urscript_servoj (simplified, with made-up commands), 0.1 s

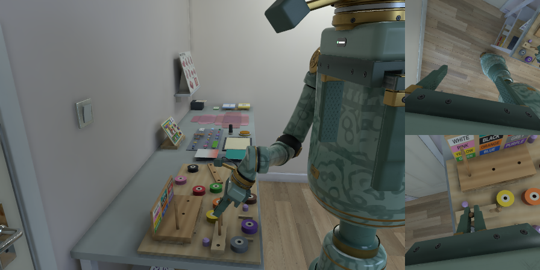R joints 20 6 -55 101 25 -111 98, 416 -29 114, 53 -7 -84, -14 -99 0, 9. L joints 18 138 -16 115 162 -91 32, 292 449 500, 0 0 -100, 0 -100 0, 110. Torso joints 450. Base. Camera 441 725 611, 2 -95 -31, -100 -1 -3
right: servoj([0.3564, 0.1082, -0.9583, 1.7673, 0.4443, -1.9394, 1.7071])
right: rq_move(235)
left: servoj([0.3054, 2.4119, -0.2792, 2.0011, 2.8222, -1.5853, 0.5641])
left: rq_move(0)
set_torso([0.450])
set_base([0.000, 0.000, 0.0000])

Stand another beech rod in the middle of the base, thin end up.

right: servoj([0.3745, 0.1063, -0.8845, 1.8136, 0.5066, -2.0101, 1.6641])
right: rq_move(255)
left: servoj([0.3028, 2.4122, -0.2770, 2.0004, 2.8225, -1.5848, 0.5649])
